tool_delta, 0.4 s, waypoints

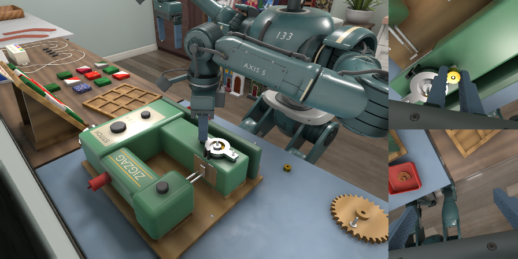R -87 235 855, 0 100 0, -53 0 85, 110. L 17 341 464, 0 100 0, 8 0 100, 17. Base. Camera 471, -1 58 81, 100 1 0

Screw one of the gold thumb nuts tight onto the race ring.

L500500500500500430515 B500500500
